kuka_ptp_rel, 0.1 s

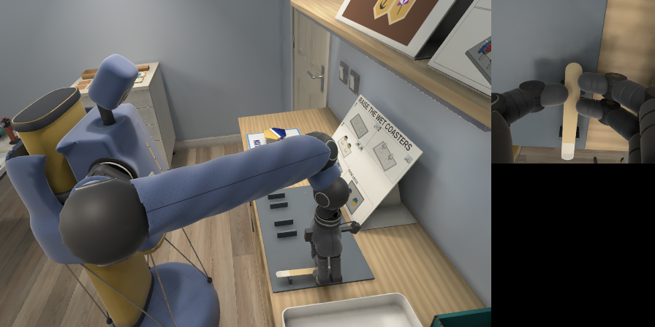R joints 140 49 -136 107 -79 30 -140, 697 -420 30, -4 0 -100, 12 -99 -1, 8, tips 0 -17 158, 15 14 160, -15 14 160. Torso joints 461. Base. Camera 574 -976 746, -7 83 -55, 100 2 -8

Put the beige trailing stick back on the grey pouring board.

PTP_REL {A1 -0.01, A2 -0.04, A3 0.01, A4 -0.06, A5 -0.01, A6 0.03, A7 -0.03}
GRIP(6.6)
SET_index({index_x 0.0, index_y 1.3, index_z 0.7})
SET_middle({middle_x 0.0, middle_y 1.2, middle_z 0.5})
